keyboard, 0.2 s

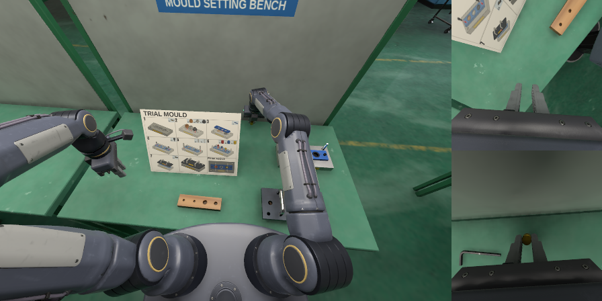R 153 687 698, 2 96 27, 100 0 -8, 17. L -359 510 277, 0 100 0, 38 0 -92, 18. Base. Head 0 54. Camera 731, 0 81 58, 100 0 0

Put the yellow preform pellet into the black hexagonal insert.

R> d31 r17 s30 q3 x17
